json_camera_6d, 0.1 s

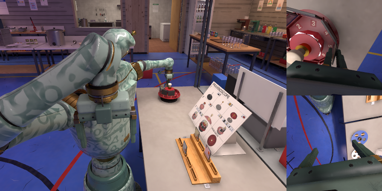R -87 110 446, 1 90 43, 99 -7 12, 110. L 221 -89 1606, 1 90 45, -6 -44 89, 14. Base. Camera 715, 0 -90 -44
{"right": {"position": [-0.087, 0.110, 0.446], "rotation": [-0.140, -0.428, 0.893, 0.990, -0.072, 0.121], "gripper": 0.110}, "left": {"position": [0.221, -0.089, 1.606], "rotation": [-0.998, 0.040, -0.051, -0.064, -0.444, 0.894], "gripper": 0.014}, "base": [0.000, 0.000, 0.000]}

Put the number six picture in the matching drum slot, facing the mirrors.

{"right": {"position": [-0.086, 0.110, 0.446], "rotation": [-0.140, -0.428, 0.893, 0.990, -0.072, 0.121], "gripper": 0.110}, "left": {"position": [0.221, -0.091, 1.605], "rotation": [-0.998, 0.040, -0.052, -0.065, -0.443, 0.894], "gripper": 0.030}, "base": [0.000, 0.000, 0.000]}
